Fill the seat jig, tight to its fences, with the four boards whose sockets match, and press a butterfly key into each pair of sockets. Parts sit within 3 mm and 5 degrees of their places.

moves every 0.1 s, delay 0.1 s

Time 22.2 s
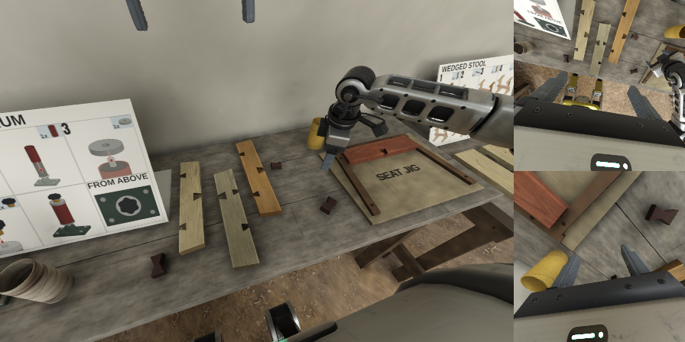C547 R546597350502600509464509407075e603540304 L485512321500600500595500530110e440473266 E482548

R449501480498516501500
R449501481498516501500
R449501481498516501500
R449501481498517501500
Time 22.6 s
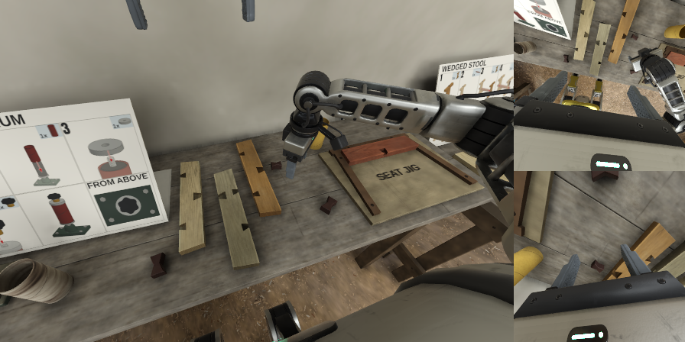C547 R524597342502600506442506419075e588545314 L485512321500600500595500530110e440473266 E482548

R449501480498517501500
R449501480499516501500
R449501480499516501500
R449500481499516501500
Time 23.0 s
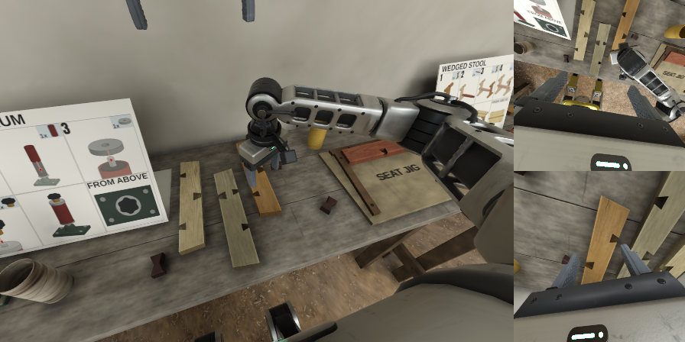C547 R504598334502600503426504433075e573548319 L485512321500600500595500530110e440473266 E482548

R449500481499516501500
R449501481499516502500
R450502481499516502500
R450504481500516501500
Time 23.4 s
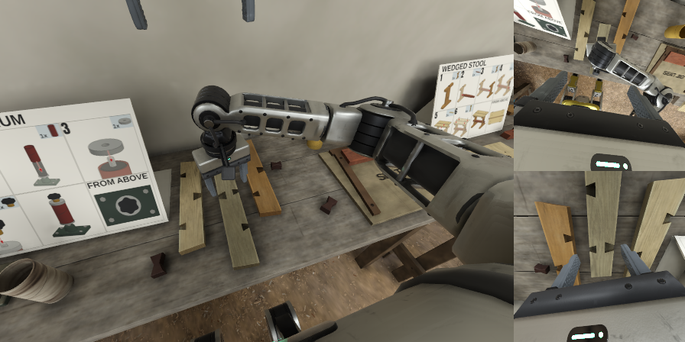C547 R478598325501600501410501456075e547552321 L485512321500600500595500530110e440473266 E482548

R452508482500515501500
R463513486500512501500
R477516491500508501500
R489512496
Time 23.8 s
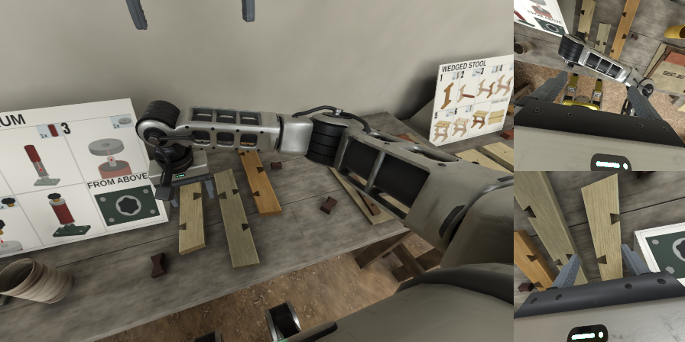C547 R460603318501600500403501475075e531554317 L485512321500600500595500530110e440473267 E482548

R497506499
R500503500
hold
hold
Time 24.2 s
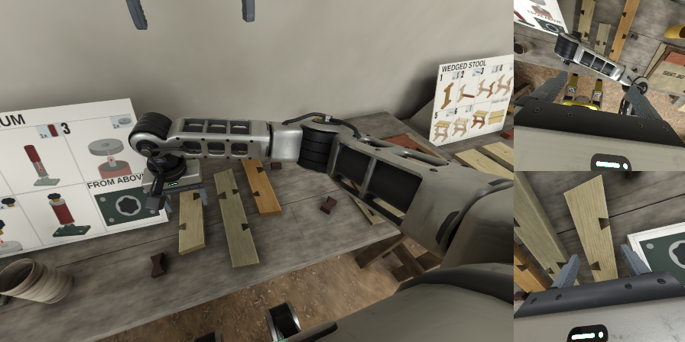C547 R458605317500600500403500477075e530555316 L485512321500600500595500530110e440473266 E482548

hold
R501510501
R501519501
R501519500
